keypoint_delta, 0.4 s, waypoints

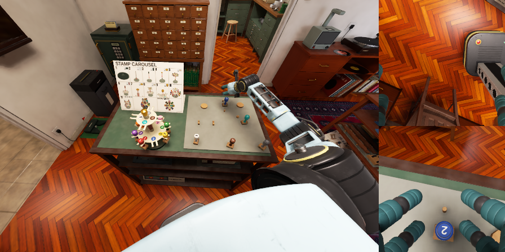R 242 494 658, -13 71 70, 98 0 18, 37, tips 19 -27 131, 19 26 131, -19 26 131, -19 -26 131. L -509 223 -55, 0 100 0, 90 0 43, 112, tips 19 66 131, 19 -66 131, -19 -66 131, -19 66 131. Base. Head -26 52. Camera 622, 0 79 61, 100 0 0

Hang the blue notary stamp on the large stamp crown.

R502543500505500502497501499t500501500i500500500m500500500r500500500 L500500500499500500499500500 B500500500
